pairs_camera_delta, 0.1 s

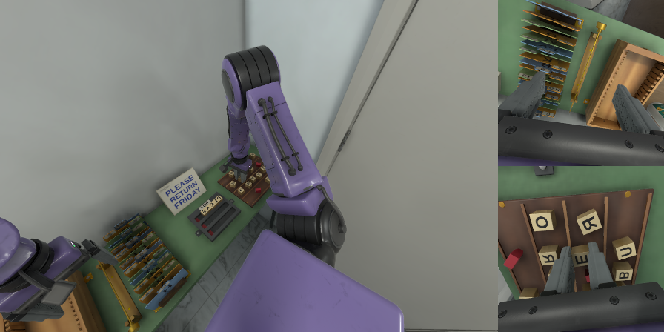R -39 56 782, 0 69 72, -84 -40 38, 23. L -344 245 348, 0 70 72, -53 61 -59, 94. Base. Head -58 46. Camera 633, 0 -69 -72

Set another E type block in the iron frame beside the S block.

R: position x=-2 y=-13 z=-19 rotation rx=+0.0 ry=-0.1 rz=+0.0 grip=-10 | L: position x=+0 y=+0 z=+0 | base forward=+0 left=+0 turn_left=+0.0
